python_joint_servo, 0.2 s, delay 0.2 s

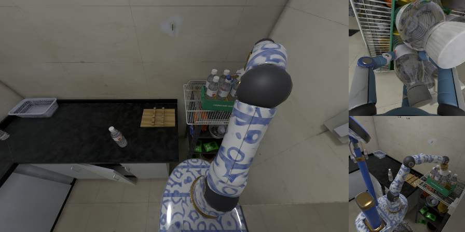R joints 9 24 -21 80 10 63 -7, 565 -223 411, 24 -10 -97, 88 -39 26, 56, tips 0 -36 147, 32 18 147, -30 18 146. Torso joints 583. Base. Head 0 52. Camera 16 151 850, 62 0 -78, 0 -100 0
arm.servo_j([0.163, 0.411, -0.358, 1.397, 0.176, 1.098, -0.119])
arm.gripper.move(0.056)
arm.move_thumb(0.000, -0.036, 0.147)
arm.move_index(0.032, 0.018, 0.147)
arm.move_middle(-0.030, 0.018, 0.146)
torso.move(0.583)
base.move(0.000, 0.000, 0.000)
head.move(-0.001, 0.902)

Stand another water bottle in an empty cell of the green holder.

arm.servo_j([0.162, 0.410, -0.358, 1.411, 0.175, 1.084, -0.121])
arm.gripper.move(0.041)
arm.move_thumb(0.000, -0.028, 0.145)
arm.move_index(0.020, 0.013, 0.143)
arm.move_middle(-0.020, 0.012, 0.143)
head.move(-0.003, 0.901)
